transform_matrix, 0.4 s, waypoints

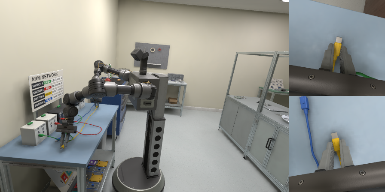R 432 -340 881, -9 -39 -92, -98 22 0, 13. L 633 363 885, 16 46 -87, 94 -33 0, 13. Base. Camera 441 1295 1476, -30 -92 -27, -95 29 9
right matrix: -0.204 -0.975 -0.088 0.432 -0.894 0.222 -0.390 -0.340 0.400 -0.001 -0.917 0.881; gripper: 0.013
left matrix: 0.288 0.945 0.157 0.633 0.826 -0.328 0.459 0.363 0.485 -0.002 -0.874 0.885; gripper: 0.013
base: 0.000 0.000 0.000

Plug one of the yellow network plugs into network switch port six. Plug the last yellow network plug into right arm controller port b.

right matrix: 0.018 -1.000 0.010 0.443 -0.917 -0.020 -0.398 -0.335 0.398 -0.002 -0.917 0.917; gripper: 0.000
left matrix: 0.513 0.810 0.286 0.631 0.707 -0.587 0.395 0.310 0.487 0.000 -0.873 0.937; gripper: 0.000
